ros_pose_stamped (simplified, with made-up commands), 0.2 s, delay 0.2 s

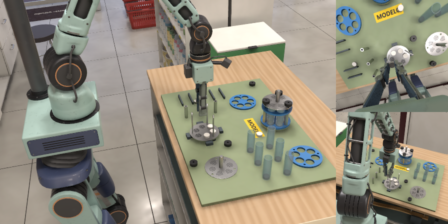R 433 14 103, 0 0 -100, -4 -100 0, 18. Base. Camera 148 -1032 832, 13 82 -56, 98 -20 -7
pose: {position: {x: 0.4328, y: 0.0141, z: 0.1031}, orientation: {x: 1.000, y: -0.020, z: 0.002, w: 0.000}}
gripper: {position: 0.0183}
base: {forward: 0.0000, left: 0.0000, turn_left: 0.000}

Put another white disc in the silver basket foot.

pose: {position: {x: 0.4333, y: 0.0148, z: 0.0680}, orientation: {x: 1.000, y: -0.020, z: 0.004, w: 0.000}}
gripper: {position: 0.0106}
base: {forward: -0.0001, left: 0.0001, turn_left: 0.000}
